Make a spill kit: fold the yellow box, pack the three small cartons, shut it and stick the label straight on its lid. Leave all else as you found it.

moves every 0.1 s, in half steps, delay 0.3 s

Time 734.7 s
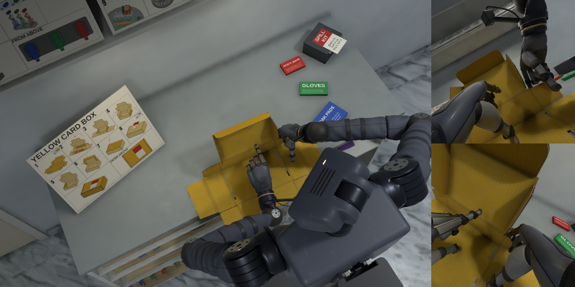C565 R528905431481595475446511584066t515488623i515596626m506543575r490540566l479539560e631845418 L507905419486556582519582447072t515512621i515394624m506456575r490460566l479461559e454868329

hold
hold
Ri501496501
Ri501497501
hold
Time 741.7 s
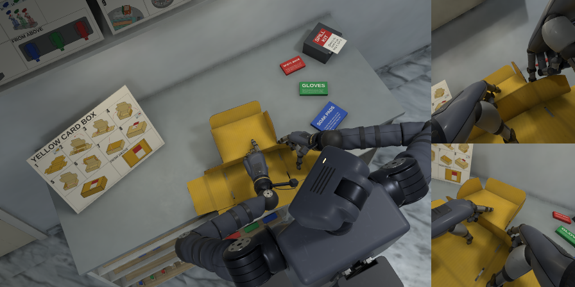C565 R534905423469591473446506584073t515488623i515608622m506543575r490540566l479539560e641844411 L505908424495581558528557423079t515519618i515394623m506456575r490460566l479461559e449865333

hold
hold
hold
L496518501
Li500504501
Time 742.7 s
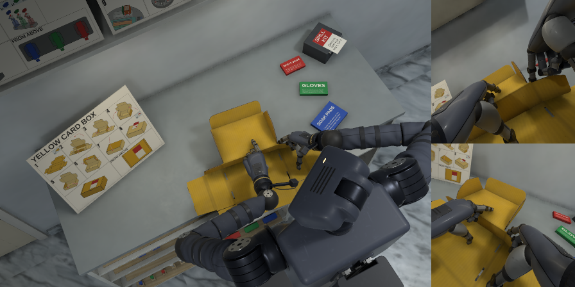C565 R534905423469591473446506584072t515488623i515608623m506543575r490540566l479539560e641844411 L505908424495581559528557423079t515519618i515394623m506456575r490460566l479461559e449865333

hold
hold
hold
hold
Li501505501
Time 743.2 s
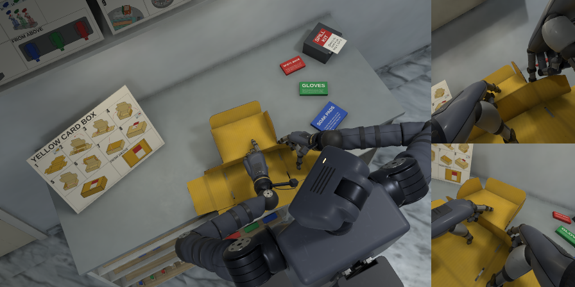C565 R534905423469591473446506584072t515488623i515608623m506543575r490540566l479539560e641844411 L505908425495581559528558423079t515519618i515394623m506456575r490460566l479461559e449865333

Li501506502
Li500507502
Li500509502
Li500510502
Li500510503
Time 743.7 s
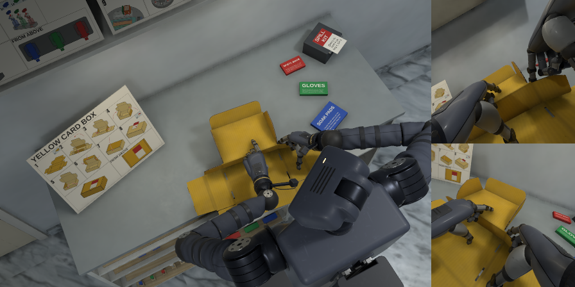C565 R534905423469591473446506584072t515488623i515607623m506543575r490540566l479539560e641844411 L505908425495581559528558423079t515519618i516395623m506456575r490460566l479461559e449865333

Li500510503
Li500510502
hold
hold
Li501507502
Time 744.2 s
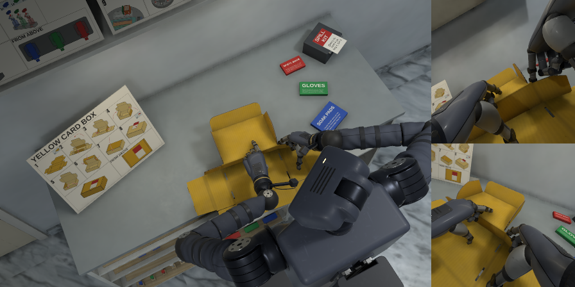C565 R534905423469591473446506584072t515488623i516606623m506543575r490540566l479539560e641844411 L505908425495581559528558423076t515519618i515400625m506456575r490460566l479461559e449865333

hold
Ri502486504
hold
hold
Lt502497502i500506501
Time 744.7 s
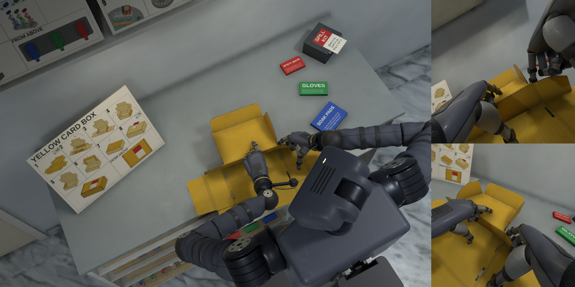C565 R534905423469591473446506584071t515488623i516605623m506543575r490540566l479539560e641844411 L505908425495581559528557423075t515519618i515402626m506456575r490460566l479461559e449865333

hold
Li500505501
hold
hold
Li501505501
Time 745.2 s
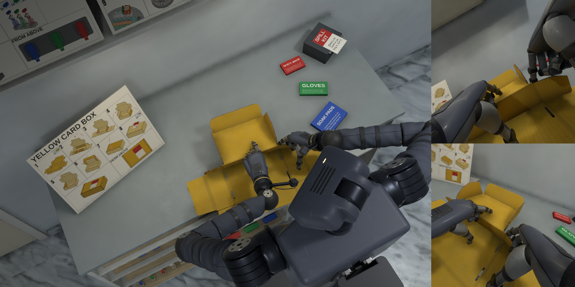C565 R534905423468591474446506584071t515488623i515605624m506543575r490540566l479539560e641844411 L505908425495581559528557423075t515519618i515402626m506456575r490460566l479461559e449865333

Lt502497502i501504501
hold
hold
hold
hold
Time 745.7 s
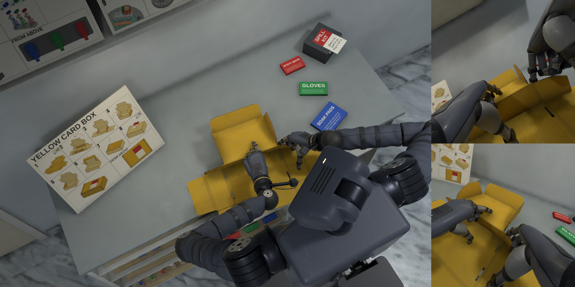C565 R534905423469591474446506584071t515488623i515605624m506543575r490540566l479539560e641844411 L505908425495581558528557423075t515519618i516402626m506456575r490460566l479461559e449865333

Li500504501
hold
hold
Li500503500
hold
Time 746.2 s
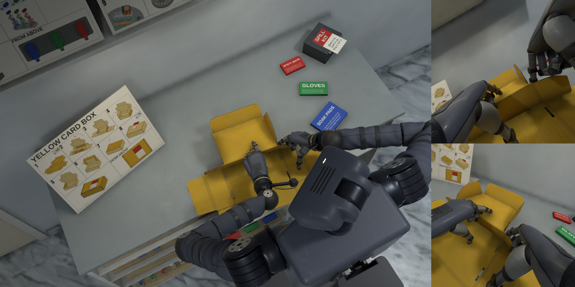C565 R534905423469591474446506584071t515488623i515605624m506543575r490540566l479539560e641844411 L505908425495581558528557423075t515519618i515402626m506456575r490460566l479461559e449865333

hold
hold
hold
Lt502497502i501505501
Li501506502
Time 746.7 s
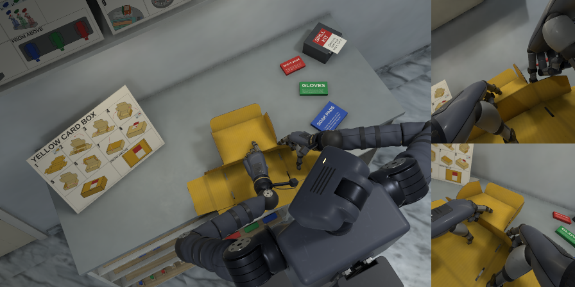C565 R534905423469591474446506584071t515488623i515605624m506543575r490540566l479539560e641844411 L505908425495581558528557423075t515519618i515401625m506456575r490460566l479461559e449865333

hold
Ri502486503 Li501507502
hold
hold
Li500506501
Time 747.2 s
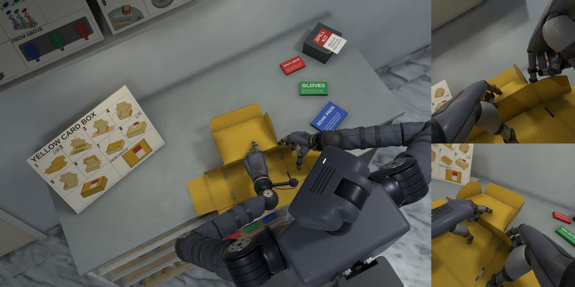C565 R534905423469591474446506584071t515488623i515605624m506543575r490540566l479539560e641844411 L505908424495581558528557423075t515519618i516401626m506456575r490460566l479461559e449865333

Lt501497502
Li500505501
hold
hold
hold
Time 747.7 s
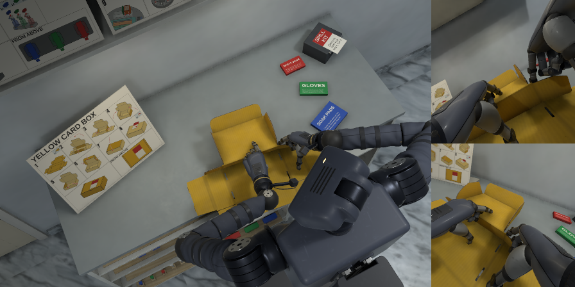C565 R534905423469591473446506584071t515488623i515605624m506543575r490540566l479539560e641844411 L505908425495581558528557423075t515519618i515402626m506456575r490460566l479461559e449865333

Li500504501
hold
hold
Li501504501
Li501503500
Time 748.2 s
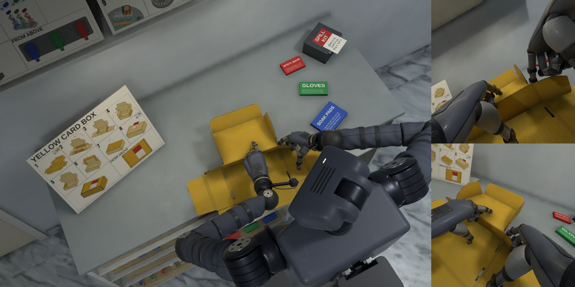C565 R534905423469591473446506584071t515488623i515605624m506543575r490540566l479539560e641844411 L505908425495581558528557423075t515519618i515402626m506456575r490460566l479461559e450865333

hold
hold
hold
hold
Li500505501
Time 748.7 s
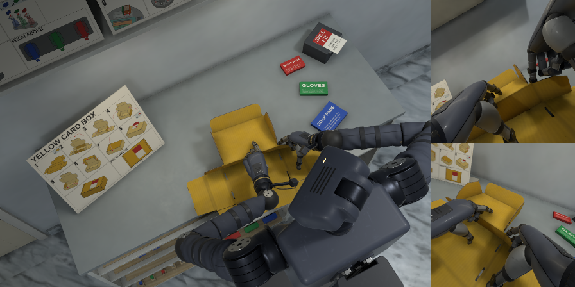C565 R534905423469591473446506584071t515488623i515605624m506543575r490540566l479539560e641844411 L505908425495581558528557423075t515519618i515402625m506456575r490460566l479461559e450865333

hold
Li500506502
Li501507502
hold
hold
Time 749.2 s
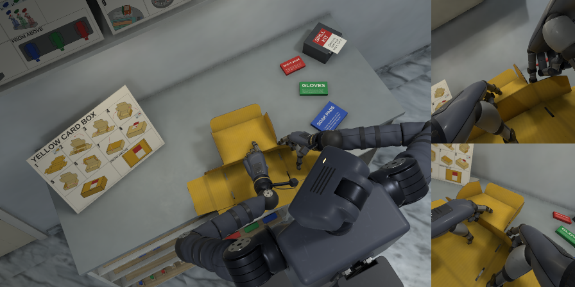C565 R534905423469591473446506584071t515488623i515605624m506543575r490540566l479539560e641844411 L505908425495581558528557423075t515519618i515402625m506456575r490460566l479461559e449865333

hold
hold
hold
Li500505501
hold
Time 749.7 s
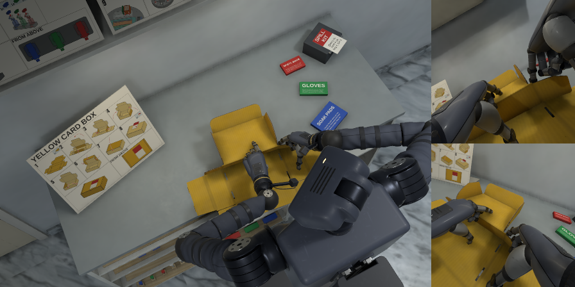C565 R534905423469591473446506584071t515488623i515605624m506543575r490540566l479539560e641844411 L505908425495581558528557423075t515519618i516403626m506456575r490460566l479461559e450865333

hold
hold
Li501504501
hold
hold
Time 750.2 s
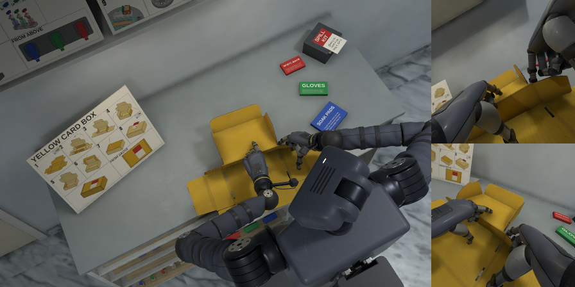C565 R534905423469591473446506584071t515488623i515605624m506543575r490540566l479539560e641844411 L505908425495581558528557423075t515519618i515403626m506456575r490460566l479461559e450865333

hold
hold
Ri501487504 Li500504501
hold
Li500503500
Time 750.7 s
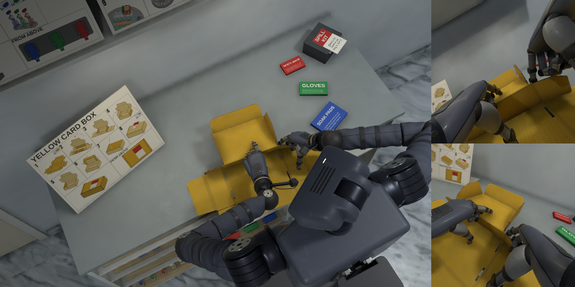C565 R534905423469591473446506584071t515488623i515605624m506543575r490540566l479539560e641844411 L505908425495581558528557423075t515519618i516402626m506456575r490460566l479461559e450865333

R497508493
R496506495497502497500i502486503 L497518499510500505500t501497502i501502500
R496500500499508492500e486504508 L498514494520498507500i501503501
R494498507499510487500i502488503 L500514489525498510500
R489500517501504485500 L500514489528500511500i500505501
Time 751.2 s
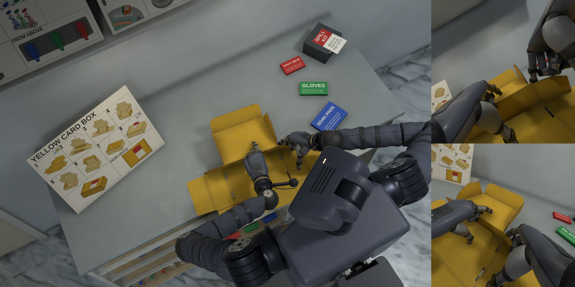C565 R533905423468591474446506584071t515488623i515604624m506543575r490540566l479539560e641844411 L505908425495581559528558423075t515519618i515402625m506456575r490460566l479461559e450865333

R488504526501500487500 L499516492526500512500
R488508530500498489500 L498516494525498510500
R488512537 L497518499520498507500i499495499
R488514547495500504500i500497500 Li499490498
R492510552 L494520507i499490498
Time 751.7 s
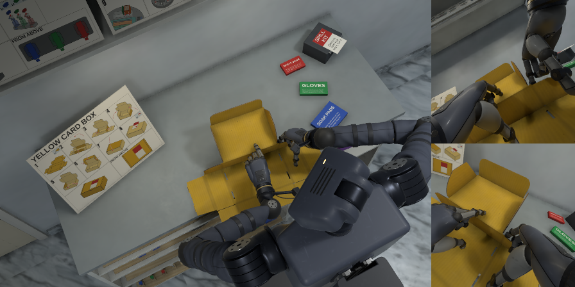C565 R532904427477594476452510587067t515488623i517596626m506543575r490540566l479539560e636845414 L506906422490568572524572435071t515517619i516406626m506456575r490460566l479461559e452867329

R499504548498500505500i499501500 L493516509
R505488536499500503500i499502500 L493508509t502501500
R513470527i499506499 L494498511503498503500
R518456514i499509498 L494484511501498502500
R523450500i500509497 L495466510495498498500t500499502e485488512
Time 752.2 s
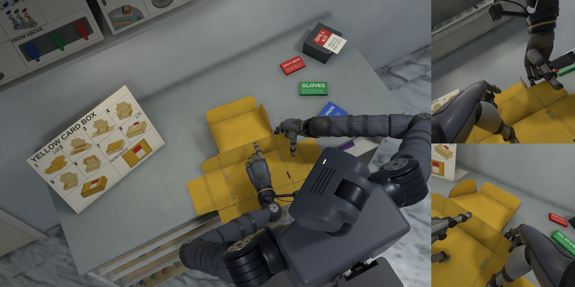C565 R530906438475593474451511586066t515488623i516594627m506543575r490540566l479539560e633845417 L506905421489565575523575438075t515516620i515395624m506456575r490460566l479461559e452868328

R519458495i500506498 L498466505490500497500t499497503
R511480494 Lt499497503
hold
L498500501
hold
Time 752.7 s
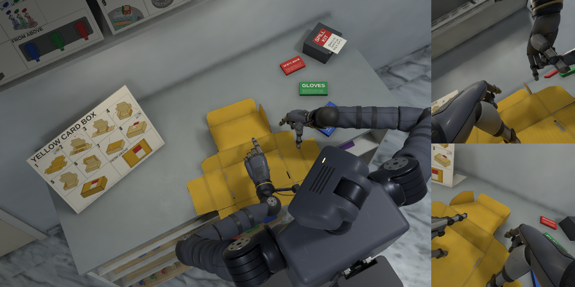C565 R535895440475593474451511587070t515488623i515602625m506543575r490540566l479539560e638838418 L505900423489569572524572435073t516514622i515396624m506456575r490460566l479461559e450866330

L500500500
hold
R501498497
R500498496
hold
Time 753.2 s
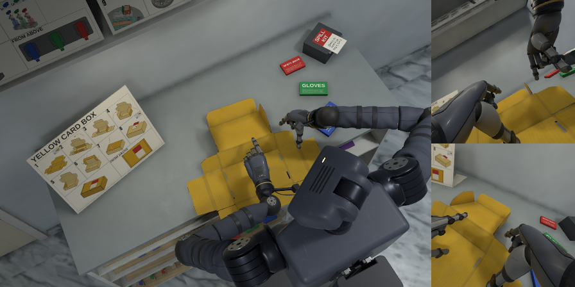C565 R535895440475593474451511587070t515488623i515604624m506543575r490540566l479539560e639838418 L505900423489569572524572435072t515513623i515396624m506456575r490460566l479461559e449866330

hold
hold
hold
hold
hold
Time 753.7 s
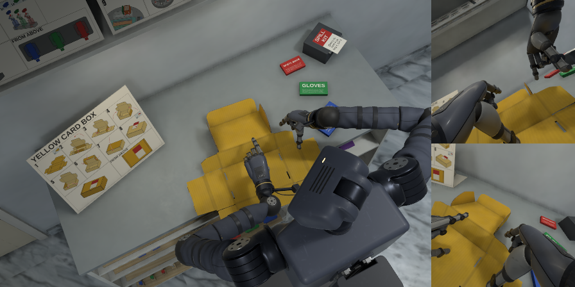C565 R535895439475593474451511587070t515488623i515604624m506543575r490540566l479539560e639838418 L505900423489569572524572435072t515513623i515396624m506456575r490460566l479461559e450866330

hold
hold
hold
hold
hold
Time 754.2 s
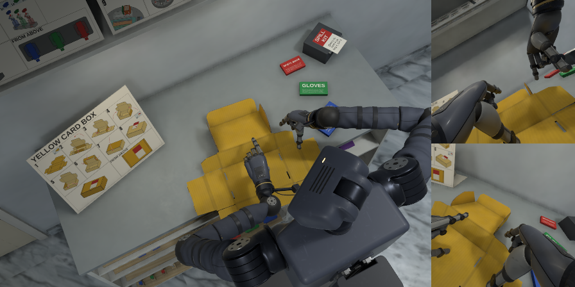C565 R535895439475593474451511587070t515488623i515604624m506543575r490540566l479539560e639838418 L505900423489569572524572435072t515513623i515396624m506456575r490460566l479461559e450866330

hold
hold
hold
hold
hold
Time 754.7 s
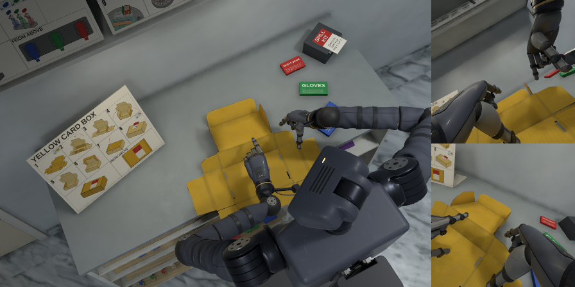C565 R535895439475593474451511587070t515488623i515604624m506543575r490540566l479539560e639838418 L505900423489569572524572435072t515513623i515396624m506456575r490460566l479461559e450866330

hold
hold
hold
hold
hold
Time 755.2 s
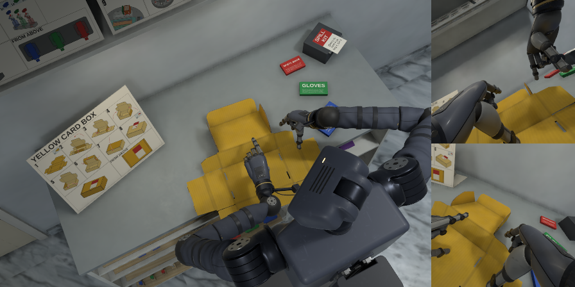C565 R535895439475593474451511587070t515488623i515604624m506543575r490540566l479539560e639838418 L505900423489569572524572435072t515513623i515396624m506456575r490460566l479461559e450866330

hold
hold
hold
hold
hold
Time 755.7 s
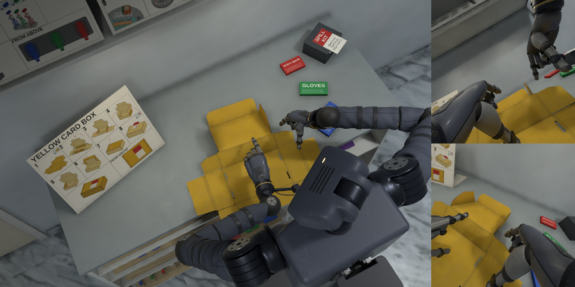C565 R535895439475593474451511587070t515488623i515604624m506543575r490540566l479539560e639838418 L505900423489569572524572435072t515513623i515396624m506456575r490460566l479461559e450866330

hold
hold
hold
hold
R506504466511500502500t500509501i500495501e515502488 L495502493490506497500t499490501i500505501
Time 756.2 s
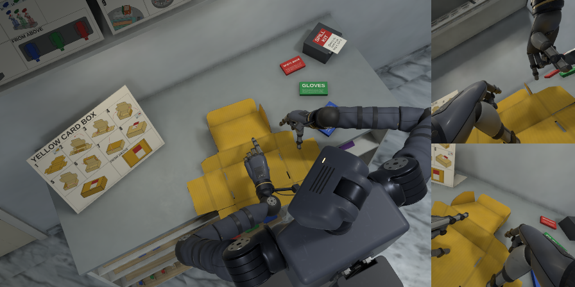C565 R535895439475593474451511587070t515488623i515604624m506543575r490540566l479539560e639838418 L505900423489569572524572435072t515513623i515396624m506456575r490460566l479461559e450866330

R512506431521500505500t500516501i500488501 L491504488483512496500t499483501i500512501
R515504415526502507500t500515499i500489500 L488502485479514495500t500485501i500512501
R515504417526502507500t500511494i500493498 L489502483479514495500t500487500i500508499
R512508420524500508500t500511486i499491488 L490502485479514495500t500486500i500509499
R509510422522500507500t501510487i500489486 L489504487479514495500t500486500i500511500
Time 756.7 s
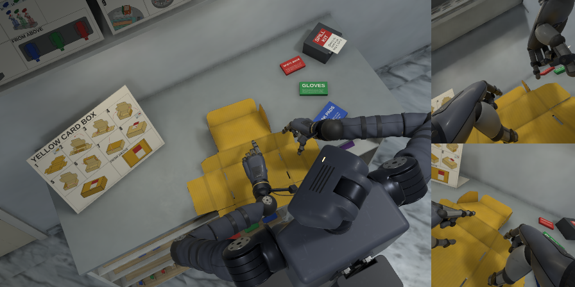C565 R537896431473595484451501587053t515500624i515593627m506543575r490540566l479539560e642839415 L504901421494575566521566428054t515500624i515406626m506456575r490460566l479461559e446864329

R501514425519500506500t501509499i501491497m500500498r500500499l500500499 L489504487479514495500t500488500i500512500
R493520430517500504500t500499500i500500497m500500499r500500501l501500500e491544459 L489502487478514493500t500491500i500512500
R484526435510500503500t498500495i500499493r500500501l501500500 L488502485478514493500t500492500i500512500
R475530441504500500500t499499493m500500501 L489504487479516495500t500492500i500512500
R470532445t500500496 L489506487479516495500t500494500
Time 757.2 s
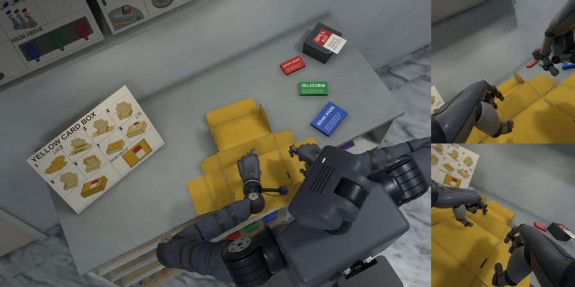C565 R539899410467594504452480586029t516517615i516579617m506543574r490540565l479539559e647848402 L502902417506586550514549414027t515481624i515422625m506456575r490460566l479461559e437856327

R469532447t501500498 L491504486479514495500t501492498i501510498m500500499r500500499l500500499e473458513
R470534449 L491504486479514495500t500498500i500504500m500500499r499500500l500500501
R472534449 L489504487479514495500t501496499i501505499l500499500
R472532449e466536468 L489506487479514495500t501485496i502515495m500500498r500499498l500499498
R473530451e468530472 L491506486479514495500t499500500i500501500m500500501r501500500l501500500
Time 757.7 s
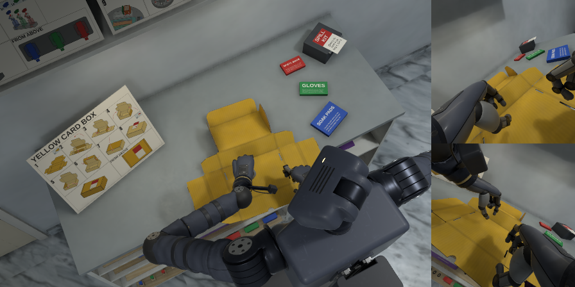C565 R532907394466594507452477585030t516515607i516578608m506543574r490540566l479539560e639861392 L500903412516594531503531405007t515469624i516438625m506456574r490460565l479461559e429846328

R482520470e478518483 L489504489479514495500t500493498i501507498m500500499r500500499l501500499
R494508489 L489506489477514496500t499507502i498491503m500500501r500500502l500500501
L490510495479514495500i499493502m500500501l500500501
L489514506481512494500r500500501
L486518520488508496500t500502501
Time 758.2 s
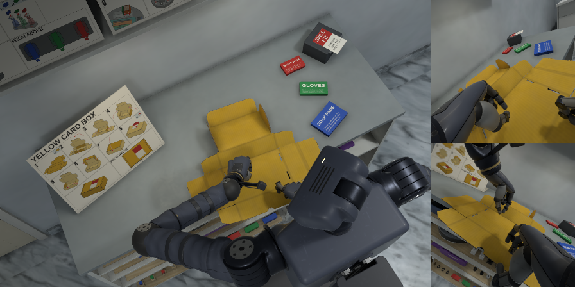C565 R525914383466594507453477585030t516516607i516578608m506543574r490540566l479539560e631870384 L497905408523597509491511401000t515462622i517447623m506456573r490460565l479461559e424835332

L487518528
L493512520
hold
hold
hold
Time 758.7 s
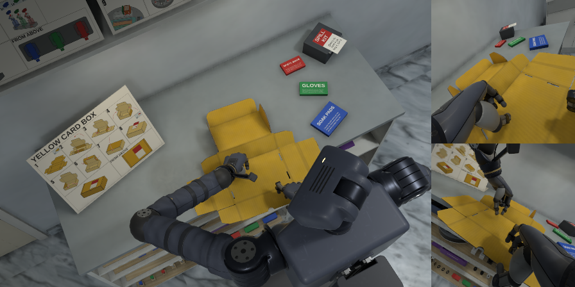C565 R525914383466594507452477585030t516516607i516578608m506543574r490540566l479539560e631870384 L494910411526596496484500401006t515468624i516439625m506456574r490460566l479461560e423827340

R501514504 L500518506
R500530506 L500536511
R498536507 L499542509
R499532509 L500536504
R496516517501500502500 L499524498
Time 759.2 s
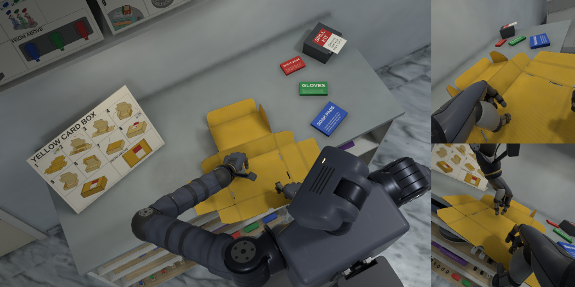C565 R526916384467594507452477585030t516516607i516578608m506543574r490540566l479539560e631870384 L494912412526596496484501401006t515468624i516439625m506456574r490460566l479461560e424827342

R492500524
R493486522 L499524498498500501500
R495476515
R495468515e498496518
R493462520 Lt499501501
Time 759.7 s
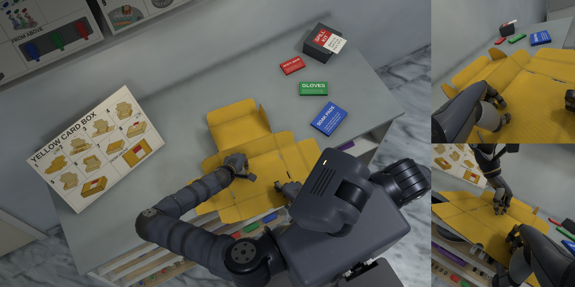C565 R525921387466594507452476585031t516515607i516578608m506543574r490540566l479539560e631870384 L494916413526596497484501401005t516467624i516438625m506456574r490460566l479461560e426830343

R489460528499500498500t499502499
R488462535495500498500t499503499 Lt498502501
R483464541492500497500t500504498 Lt498503501
R483470545492500497500t500505498 Lt497505501
R481476550492500497500t500505497 Li500502500
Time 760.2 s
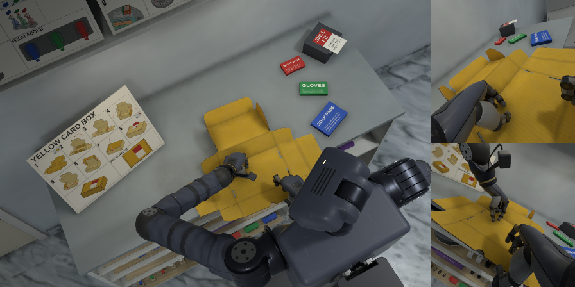C565 R524912390467594506452477585033t515513608i516578608m506543574r490540566l479539560e630869388 L494916414526597497484501401004t516466624i515437626m506456574r490460566l479461560e426831343

R478486555492500495500t500505498e479488540 Lt497507502
R477498558493502494500t499505498e476488539
R479512557493502494500 Lt498508501i500503499
R481518550494500496500 Lt498510501
R486514542494500496500
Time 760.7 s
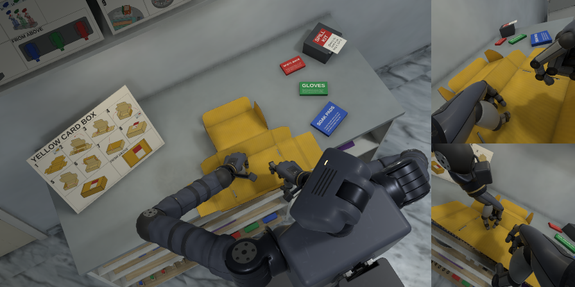C565 R520905400470595498451486586030t517516607i516578608m506543574r490540566l479539560e627866397 L494916414526597498484502401003t515464624i515437626m506456574r490460566l479461560e426831343

R490516536 Lt498510502
R491518531497500497500t498500500 Lt499507502
R493514522t498499500 Lt500499500i501505499m500500499r500500499l500500499
R499506509500500500500 Lt500495499i501509498m500500497r500500497l500500497
R508492486503500501500t498499500 Lt501494498i502510497l501500497
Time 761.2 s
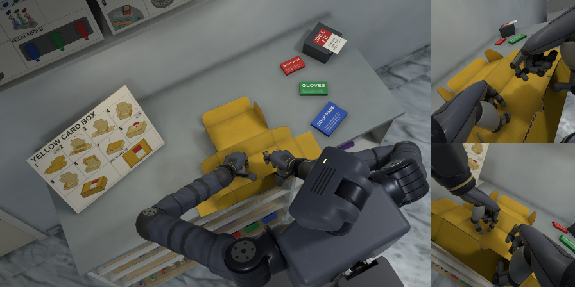C565 R516909410474596493451493587028t517518606i516578608m506543574r490540566l479539560e622864403 L494916414526596497484502401004t515466623i515438625m506456574r490460566l479461560e426831343

R515482466505500502500t498499500 Lm500500497r500500497
R516484453508500505500 Lt500498500i500502499m500500497r500500497l501499498
R518492451511500506500e518510469 L500518500m500500497l500500498
R518504451511500506500e518510469 Lt500499501i500501500m500500497r500500497l500500498
R520506458508500505500t501499500 Li500501500m500500497r500500497l500500498
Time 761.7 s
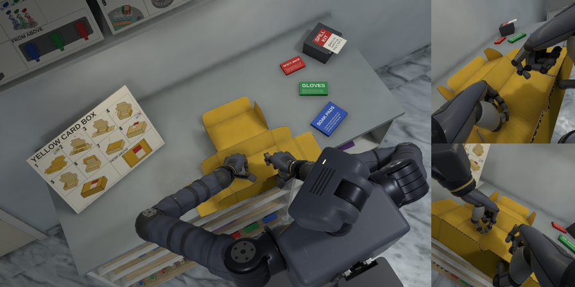C565 R518907407473596495451490587030t515516607i516578608m506543574r490540566l479539560e623865402 L493916413526596497484501401000t516461621i517447623m507456571r490460563l479461557e426831343

R540482476503502501500 Lt499500501i500499501m500500497l500499498
R564456499495506498500 Lt498509503i498491503m500500507r500500505l500501504
R583468522487512494500t501500500 Lt498511503l500501505
R593494535482516492500e575436516 Lt498512504i498490503
R596504543479520491500e574426519 Lt498512503i498489502r500500502
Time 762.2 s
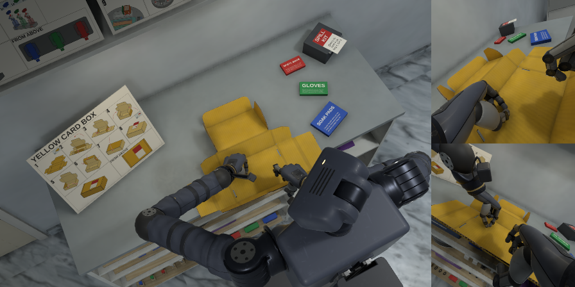C565 R526903396469595502453483586030t515516607i516578608m506543574r490540566l479539560e630866394 L493916413526596496484501401000t517460622i517447623m507456567r490460559l479460553e426831343

R588506539482520492500e566426516 Lt498513503i498489502r500500502l500500502
R552504523487512494500e540452508 Lt498513503i498490502
R516502509 Lt498513503
Lt498514503i499491501
Lt499515503i499492501
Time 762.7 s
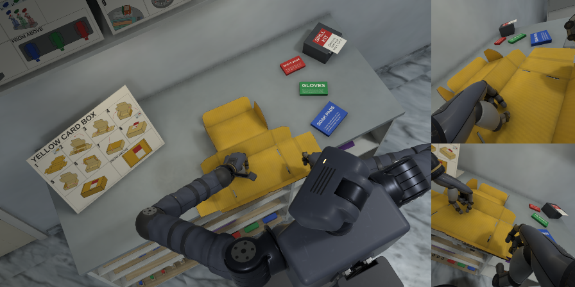C565 R551901405475596492467499594030t516516607i516578608m506543574r490540566l479539560e650849398 L494916414526596497484501401001t515464623i516440625m507456575r490460566l478461559e426831343

hold
Lt498516503
R497500503 Lt498516503
R498500505 Lt498517503i499497501
hold
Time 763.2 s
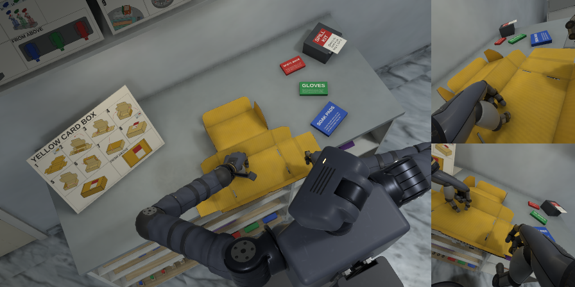C565 R551901405475596491467501594030t516516607i516578608m506543574r490540566l479539560e651846398 L494916414526596497484501401005t515465624i515436625m507456575r490460566l478461560e426830343

Lt498517502i499499501
R498502501 Lt498518502i500499500
Li500500501
Rt500499501i500501502 Li499500500
R498500501t501496508i499506510 Lt498517502i499500500
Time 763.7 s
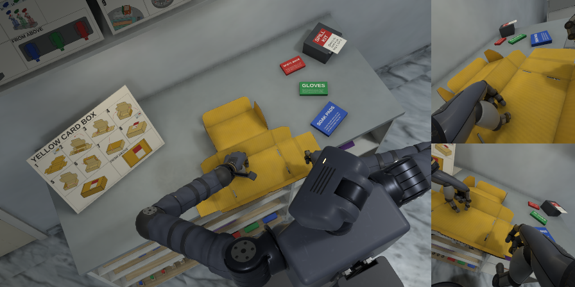C565 R551901405475596491467501594030t516516607i516578608m506543574r490540566l479539560e651846398 L494915414526596497483501401006t515467624i515435626m507456575r490460566l478461560e426830343

Rt503487515i499516516 Li500500499
Rt499478515i499521513 Li500501500
Rt498479508i501515506
Rt498487501i501507500 Li500502500
Rt499494498i501504499 Lt497516502
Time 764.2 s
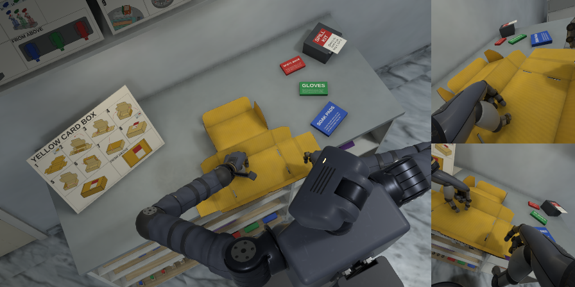C565 R551902405475596491467501594046t518507619i514592622m506543574r490540566l479539560e651846398 L494915415526596497484501401008t515468624i515436626m507456575r490460566l478461560e426831343

Li500502499
Lt497515502
hold
Rt500512502i500491502
Rt500516502i500489502
